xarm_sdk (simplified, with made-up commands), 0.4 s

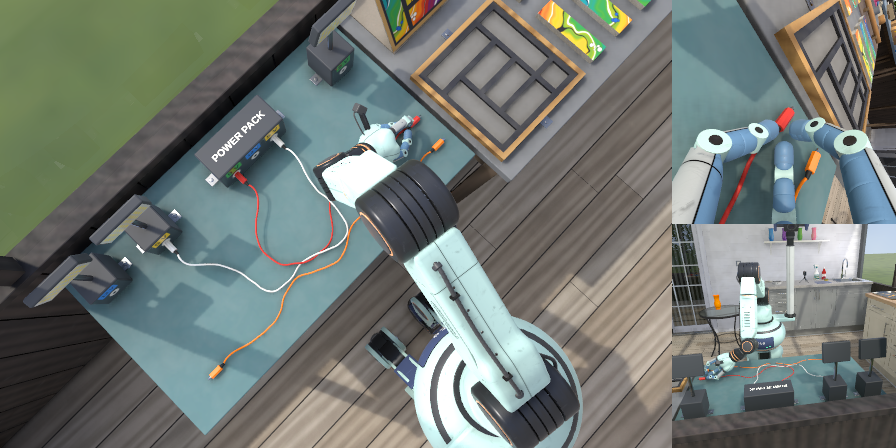R 454 -266 850, 0 -84 -55, -86 -28 42, 12, tips 0 -14 147, 12 7 146, -12 7 147. Base. Camera 292 104 1914, 10 -10 -99, -69 -73 0
arm.set_servo_cartesian([454.0, -266.3, 850.4, 142.4, -46.4, -42.9])
arm.set_gripper_position(74)
arm.move_thumb(0.0, -14.2, 146.7)
arm.move_index(12.3, 7.0, 146.5)
arm.move_middle(-12.3, 7.1, 147.0)
base.move(0.0, 0.0, 0.0)

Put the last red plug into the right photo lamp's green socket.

arm.set_servo_cartesian([454.3, -283.5, 836.8, 142.5, -46.8, -42.1])
arm.set_gripper_position(77)
arm.move_thumb(0.0, -14.2, 147.0)
arm.move_index(12.4, 7.1, 146.4)
arm.move_middle(-12.1, 6.9, 146.8)
base.move(0.1, 0.0, 0.0)
